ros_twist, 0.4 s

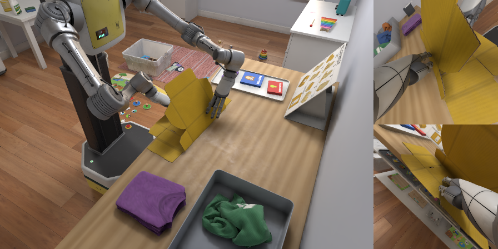R 430 4 741, 7 2 -100, 97 23 7, 39, tips 31 106 100, 29 155 104, 5 166 110, -19 156 105. L 659 141 814, -1 19 -98, 2 98 19, 38, tips 30 -105 101, 38 -152 106, 5 -165 111, -19 -156 105. Base. Camera 1021 -849 1633, -36 64 -68, 87 49 0

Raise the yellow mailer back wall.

right_twist: {linear: {x: 0.000, y: 0.000, z: 0.000}, angular: {x: 0.00, y: 0.00, z: 0.00}}
right_gripper: {position: 0.024}
right_thumb: {thumb_x: 0.000, thumb_y: -0.004, thumb_z: 0.002}
right_index: {index_x: 0.000, index_y: 0.000, index_z: 0.000}
right_middle: {middle_x: -0.002, middle_y: -0.002, middle_z: 0.002}
right_ring: {ring_x: 0.000, ring_y: 0.000, ring_z: 0.000}
left_twist: {linear: {x: 0.161, y: 0.093, z: -0.021}, angular: {x: -0.13, y: 0.01, z: 0.02}}
left_gripper: {position: 0.038}
left_thumb: {thumb_x: 0.000, thumb_y: 0.000, thumb_z: 0.000}
left_index: {index_x: -0.017, index_y: -0.005, index_z: -0.005}
left_middle: {middle_x: 0.000, middle_y: 0.000, middle_z: 0.000}
left_ring: {ring_x: 0.000, ring_y: 0.000, ring_z: 0.000}
cmd_vel: {linear: {x: 0.000, y: 0.000}, angular: {z: 0.000}}
